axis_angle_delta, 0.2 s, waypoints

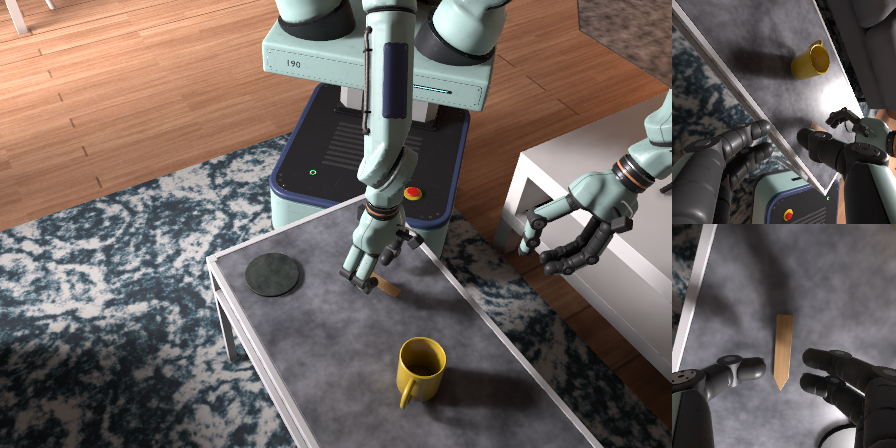R 571 120 428, 0 0 -100, 91 -42 0, 38, tips 0 -31 159, 15 29 160, -15 29 160. L 582 399 591, 26 -48 -84, 14 -84 53, 30, tips 0 27 176, 15 -26 178, -15 -25 178. Camera 1311 224 1378, -65 -16 -74, -26 97 2

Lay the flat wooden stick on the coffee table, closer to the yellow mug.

right position: 0.0 0.0 -1.0; rotation: 0.42 -0.23 -0.88 1.0; gripper: 3.5; thumb: 0.0 0.2 -0.1; index: 0.0 -0.2 -0.1; middle: 0.0 -0.2 -0.1
left position: 0.0 0.0 0.0; rotation: -0.63 -0.75 -0.20 0.5; thumb: 0.0 0.0 0.1; index: 0.0 0.0 0.0; middle: 0.0 0.0 0.0
